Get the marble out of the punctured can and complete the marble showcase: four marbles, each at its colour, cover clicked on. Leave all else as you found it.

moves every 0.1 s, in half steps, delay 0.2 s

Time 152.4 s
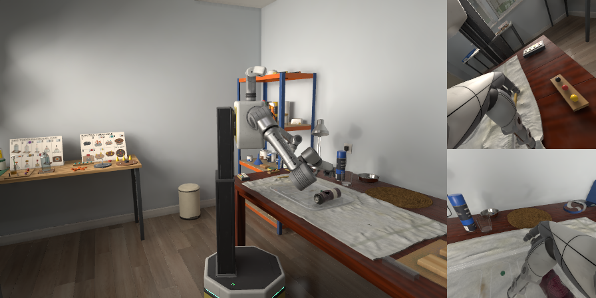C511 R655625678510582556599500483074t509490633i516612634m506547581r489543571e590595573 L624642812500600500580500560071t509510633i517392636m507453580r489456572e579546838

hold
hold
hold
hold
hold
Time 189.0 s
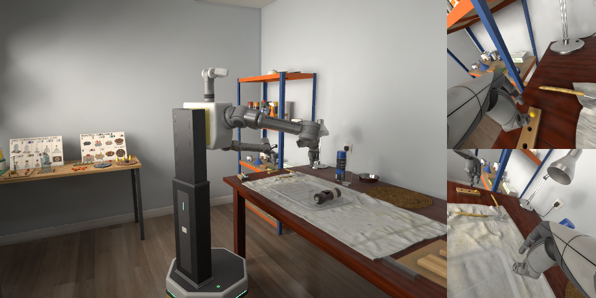C511 R653621733500600500547500588012t515531635i516571636m507547580r489543571e613548629 L608646837524597491466500406013t515470634i516429635m507453580r489456571e502588789

L507538495
L500518498
L494504499
hold
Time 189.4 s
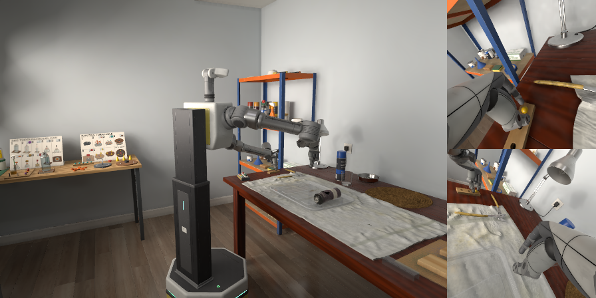C511 R653622733500600500547500588012t515531635i516571636m507547580r489543571e613548629 L610655836524597491466500406013t515470634i516429635m507453580r489456571e509584783

Lt500499500i500501500
Lt501496500i500504500
hold
Lt501495500i500504500
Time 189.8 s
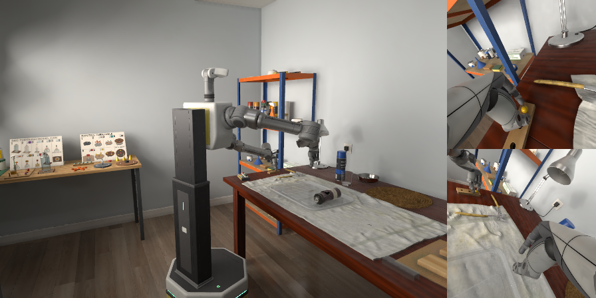C511 R653622733500600500547500588012t515531635i516571636m507547580r489543571e613548629 L610655836524597491466500406012t515469634i516430635m507453580r489456571e509584783

Lt501496500i501504500
Lt501495500i501504500
Lt501495500i500503500
Lt501495500i499499500
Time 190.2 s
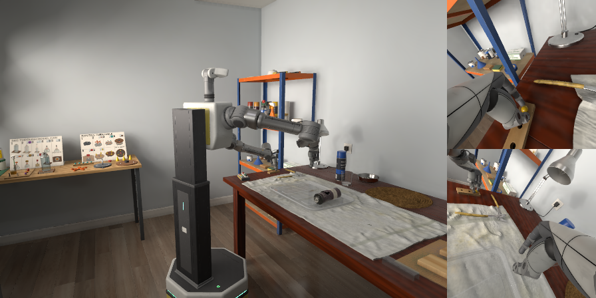C511 R653621733500600500547500588012t515531635i516571636m507547580r489543571e613548629 L610655836524597491466500406005t516465634i517434636m507453581r489456571e509584783

Lt501494500
Lt500497499i500505499m500500499
Lt501493497i502510497m500500497r500500498
Lt501490496i503514496m500500496r500500497
